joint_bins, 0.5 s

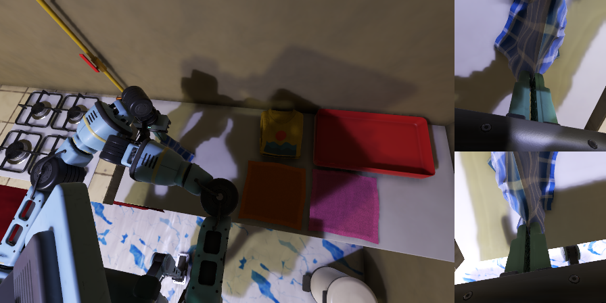R joints 121 7 -81 87 85 -99 79, 505 29 194, 11 0 -99, 0 -100 0, 3. L joints 124 -2 -85 41 94 -101 -136, 620 24 193, -10 1 -99, 0 100 1, 4. Torso joints 382. Base. Camera 337 -355 898, 33 16 -93, 16 -98 -11

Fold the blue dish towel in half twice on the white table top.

140 126 133 122 138 121 126 8 138 122 133 115 129 117 122 11 129 128 128 128
